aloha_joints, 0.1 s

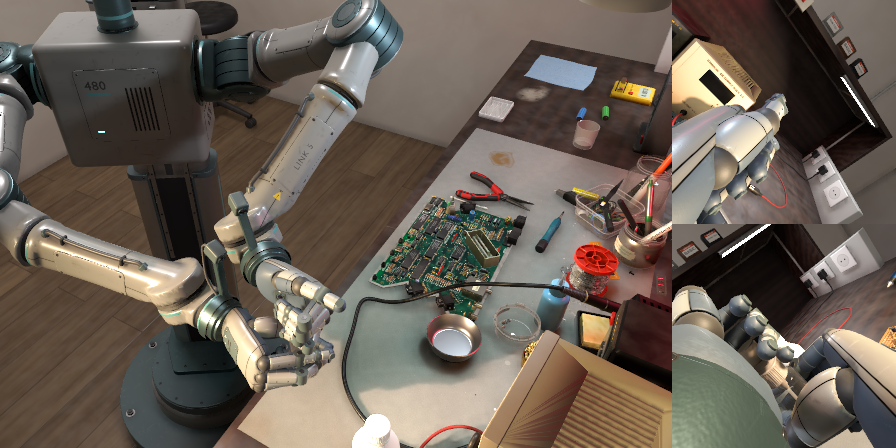R joints 75 -4 90 63 -17 18 -11, 615 324 106, 3 99 -16, 100 -3 3, 0, tips 14 36 119, 23 53 121, 6 46 119, -8 29 63, -18 31 56. L joints 135 46 26 115 -20 84 14, 667 278 191, 96 -27 1, -27 -96 1, 0, tips 54 -101 77, 21 -30 62, 5 -27 57, -11 -24 49, -27 -32 62. Torso joints 732. Camera 1054 306 694, -76 6 -65, 7 100 0
[2.356, 0.811, 0.451, 2.006, -0.345, 1.471, 0.250, 0.00, 0.054, -0.101, 0.077, 0.021, -0.030, 0.062, 0.005, -0.027, 0.057, -0.011, -0.024, 0.049, -0.027, -0.032, 0.062, 1.309, -0.063, 1.571, 1.093, -0.302, 0.322, -0.189, 0.00, 0.014, 0.036, 0.119, 0.023, 0.053, 0.121, 0.006, 0.046, 0.119, -0.008, 0.029, 0.063, -0.018, 0.031, 0.056, 0.732]

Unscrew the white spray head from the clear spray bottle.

[2.356, 0.811, 0.451, 2.006, -0.345, 1.470, 0.250, 0.00, 0.054, -0.100, 0.077, 0.021, -0.031, 0.061, 0.005, -0.028, 0.058, -0.011, -0.025, 0.052, -0.027, -0.033, 0.063, 1.305, -0.060, 1.577, 1.093, -0.306, 0.320, -0.187, 0.00, 0.018, 0.066, 0.104, 0.021, 0.041, 0.116, 0.005, 0.035, 0.111, -0.008, 0.029, 0.063, -0.017, 0.031, 0.057, 0.732]
